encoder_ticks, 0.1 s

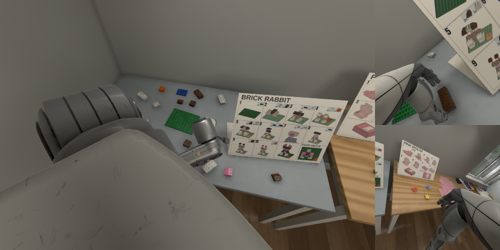R joints 23 46 -4 125 40 -100 34, 588 -382 355, 0 0 -100, 100 -2 0, 104, tips 9 -10 133, 25 112 135, 7 113 135, -11 113 131. L joints -14 12 -13 117 -20 -78 53, 427 356 51, 0 0 -100, -77 -64 0, 73, tips 11 -7 134, 26 -96 135, 7 -96 135, -11 -44 71. Torso joints 829. Base. Head 55 55. Camera 95 58 767, 33 47 -82, 82 -57 0
2309,2576,2007,3476,2507,912,2433,104,9,-10,133,25,112,135,7,113,135,-11,113,131,1887,2189,1903,3377,1823,1164,2655,73,11,-7,134,26,-96,135,7,-96,135,-11,-44,71,829,0,0,2048,2673,2674

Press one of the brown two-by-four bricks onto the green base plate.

2309,2576,2007,3476,2507,912,2433,104,9,-10,133,25,112,135,7,113,135,-11,113,131,1884,2186,1902,3354,1817,1187,2663,73,11,-7,134,26,-95,135,7,-96,135,-11,-44,71,829,0,0,2048,2673,2674
